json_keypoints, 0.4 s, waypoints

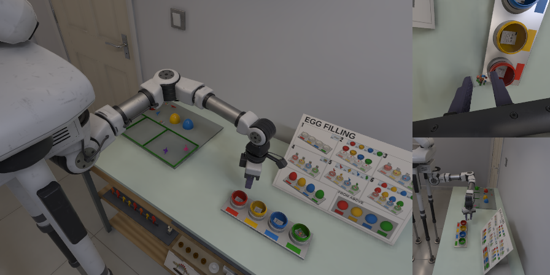R 601 -379 93, 0 1 -100, -92 -38 0, 31. Base. Camera 43 -550 761, 64 41 -65, 58 -82 5
{"arm": {"points": [600.9, -380.3, 212.8, 624.8, -369.6, 92.9, 577.3, -389.3, 92.7]}, "base": [0.0, 0.0, 0.000]}

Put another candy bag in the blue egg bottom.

{"arm": {"points": [569.0, -490.5, 212.7, 593.2, -488.0, 92.7, 544.8, -493.2, 92.7]}, "base": [-0.2, 0.2, 0.000]}
